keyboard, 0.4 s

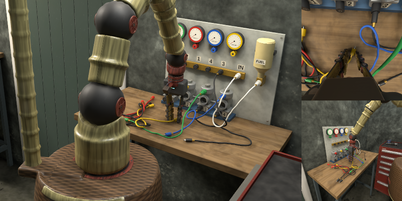R 126 723 1510, 3 100 7, 89 0 -46, 26. Base. Camera 746, 1 39 92, 100 -3 0

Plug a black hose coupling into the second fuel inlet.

> r24 z4
